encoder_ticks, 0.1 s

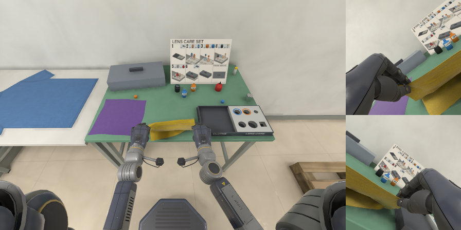R joints -30 -20 4 107 -75 -24 79, 469 -109 923, 70 3 -71, 71 4 70, 0, tips 14 44 125, 22 53 127, 4 53 127, -12 49 120, -28 50 109. L joints 24 -26 -27 108 2 -3 -14, 467 127 923, 70 -4 -72, -72 3 -70, 0, tips 15 -39 125, 22 -51 126, 4 -49 126, -12 -49 121, -27 -49 110. Torso joints 644. Base. Head 0 52. Camera 107 0 1498, 62 0 -78, 0 -100 0
1707,1820,2090,3262,1193,1776,2942,0,14,44,125,22,53,127,4,53,127,-12,49,120,-28,50,109,2316,1754,1742,3274,2075,2011,1890,0,15,-39,125,22,-51,126,4,-49,126,-12,-49,121,-27,-49,110,644,0,0,2048,2048,2635

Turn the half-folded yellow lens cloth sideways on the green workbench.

1686,1844,2119,3299,1381,1751,2755,0,17,60,119,20,41,122,5,46,124,-12,49,121,-28,49,109,2375,1766,1690,3309,2055,1935,1891,0,16,-58,118,20,-40,121,4,-45,124,-12,-48,121,-27,-49,109,644,0,0,2048,2049,2634
